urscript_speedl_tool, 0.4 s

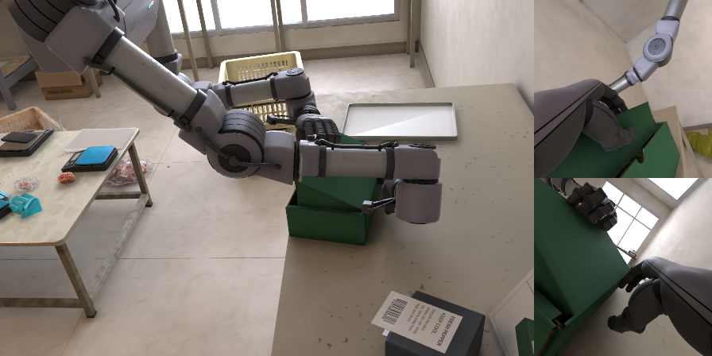R 172 663 905, -5 87 50, 7 -49 87, 54, tips 15 12 125, 23 80 125, 5 82 125, -11 40 66, -27 38 60. L 20 591 953, -5 56 -83, -28 79 55, 31, tips 18 -28 123, 23 -73 125, 5 -75 124, -14 -78 122, -34 -78 110. Base. Camera 1512, -7 54 84, 99 13 0

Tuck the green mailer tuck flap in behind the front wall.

speedl(in_tool([0.000, 0.000, 0.000, 0.00, 0.00, 0.00]), a=5) # right
rq_move(77) # right
set_thumb([0.000, 0.000, 0.000]) # right
set_index([0.003, 0.005, 0.000]) # right
set_middle([0.000, 0.000, 0.000]) # right
set_ring([0.000, 0.000, 0.000]) # right
set_little([0.000, 0.000, 0.000]) # right
speedl(in_tool([-0.001, 0.004, -0.001, 0.00, 0.00, 0.00]), a=5) # left
rq_move(188) # left
set_thumb([-0.007, 0.055, 0.018]) # left
set_index([0.001, -0.022, 0.006]) # left
set_middle([0.000, -0.002, 0.004]) # left
set_ring([0.004, 0.023, 0.000]) # left
set_little([0.005, 0.020, 0.000]) # left
set_base([0.000, 0.000, 0.000])
